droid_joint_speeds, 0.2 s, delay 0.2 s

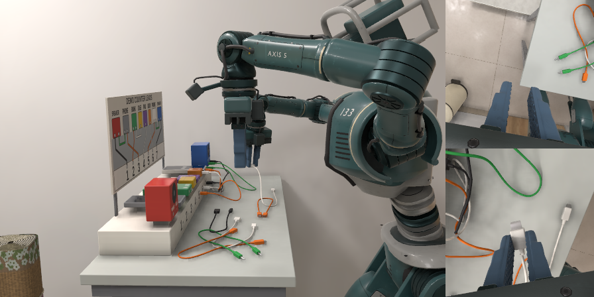R joints 100 81 -90 124 86 -100 102, 368 -374 111, 10 -16 -98, -87 -50 -1, 16. L joints -24 116 47 111 120 -99 39, 364 330 242, 0 0 -100, 0 -100 0, 22. Torso joints 365. Base. Camera 311 1211 392, 10 -99 -14, -100 -9 -3

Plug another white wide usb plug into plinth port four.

[0.11, -0.44, -0.13, 0.08, 0.07, 0.23, -0.58, 1.00, 0.00, 0.01, 0.00, -0.01, 0.00, 0.00, 0.00, 0.80, -0.001, 0.000, 0.000, 0.00]
